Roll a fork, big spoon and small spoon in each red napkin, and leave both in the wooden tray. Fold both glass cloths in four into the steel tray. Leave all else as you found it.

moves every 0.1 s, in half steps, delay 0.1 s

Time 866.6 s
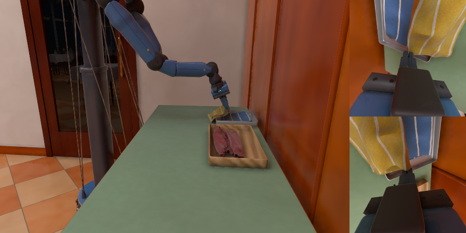C516 R578591599541591494590459488003e480518580 L583591637541591494410541512003e483527660

R511504498 L511504498500500500500
R503498499500500500500
hold
hold
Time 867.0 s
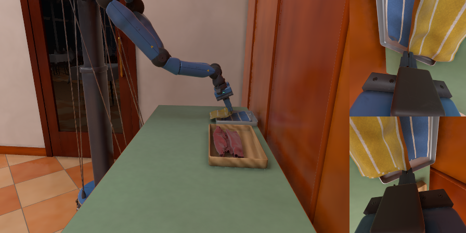C516 R580592599541591494590459488003e483516581 L585592637541591494410541512003e485526660

hold
hold
hold
hold
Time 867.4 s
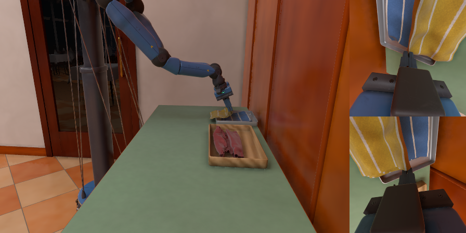C516 R580592599541591494590459488003e482516581 L585592637541591494410541512003e485526660

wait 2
R500498500e498514499 L500498500e500512500
Re496522499 Le500520500
Re494526498 Le498522499
Re494526498 Le498522499
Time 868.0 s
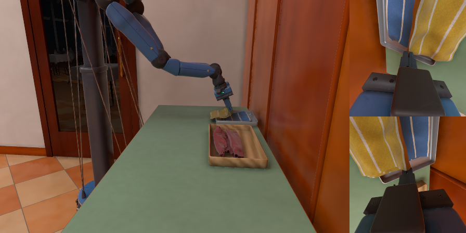C516 R580592599541591494590459488003e482520580 L585592637541591494410541512003e484529660

Re494530498 Le498526499
Re496532499 Le500530500
Re496536499 Le500532500
Re496538499 L500498500e500534500
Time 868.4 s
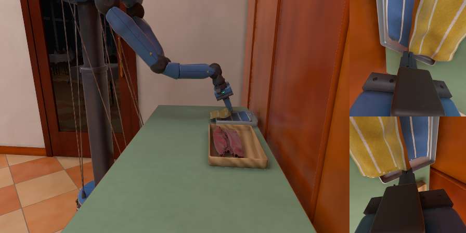C516 R580592599541591494590459488003e481525580 L585592636541591494410541512003e484534660

R500498500e496540499 Le503536499
Re498540499 Le503538499
Re500540500 Le503538499
Re500538500 Le504536499
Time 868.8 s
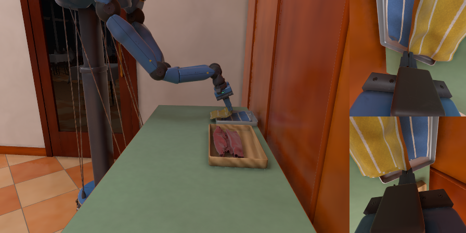C516 R580592599541591494590459488003e479536580 L585592637541591494410541512003e484544660

Re502538501 Le505536498
Re502538501 Le507536498
Re504538501 Le507536498
Re504536501 Le507536498
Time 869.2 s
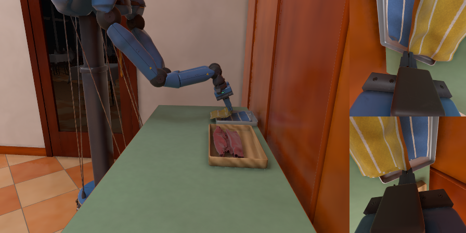C516 R580592599541591494590459488003e480543580 L585592636541591494410541512003e485550660

Re506536502 Le510534497
Re506534502 Le510534497
Re508534503 Le510532497
Re508532501 Le511532498
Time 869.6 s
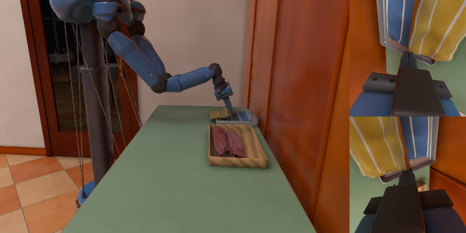C516 R580592599541591494590459488003e481553580 L585592636541591494410541512003e487560659

Re508532501 Le511532498
R500500500e510532501 Le512532496
Re510532501 Le512532496
Re510532501 L500500500e514530496
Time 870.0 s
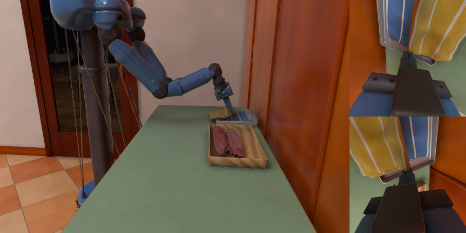C516 R580592599541591494590459488003e482558581 L585592636541591494410541512003e488565659

Re510530501 Le514530496
Re510524501 Le512524496
R500500500e508518503 L500500500e510518497
Re506514502 Le507514498
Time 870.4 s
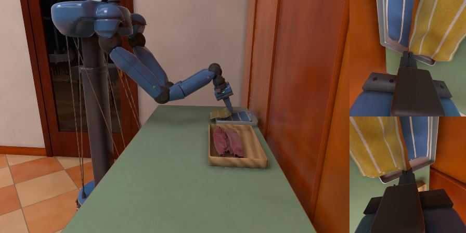C516 R580592599541591494590459488003e484566581 L585592636541591494410541512003e491573658

Re504512501 Le505512498
hold
Re502506501 Le503506499
hold
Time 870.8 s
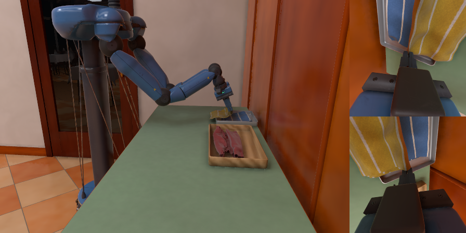C516 R580592599541591494590459488003e485568581 L585592637541591494410541512003e492574658

hold
hold
hold
hold
R511504498501500503500 L511504498501500503500
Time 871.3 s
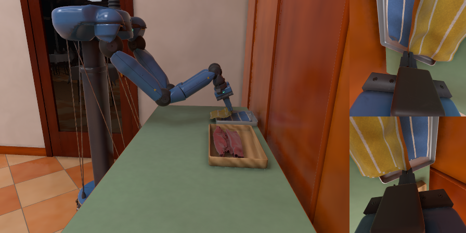C516 R580592599541591494590459488003e485568581 L585592636541591494410541512003e492575658

R525508496501500504500 L525506496501500504500
R536510494501500504500 L536508494501500504500
R542512494502500505500 L542510494501500504500
R542512494502500505500 L542510496501500504500
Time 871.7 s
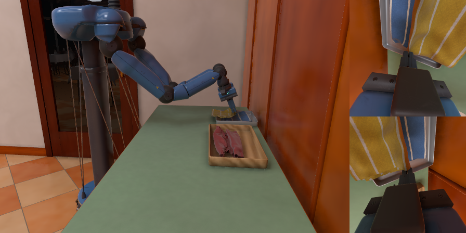C516 R588594598537593495592463488003e492562581 L593594635537593495408537512003e499570656

R538512494501500504500 L540510495501500504500
R534514495501500504500 L534514495501500504500
R531518496501500504500 L529516495501500504500
R529520497 L529520497501500503500
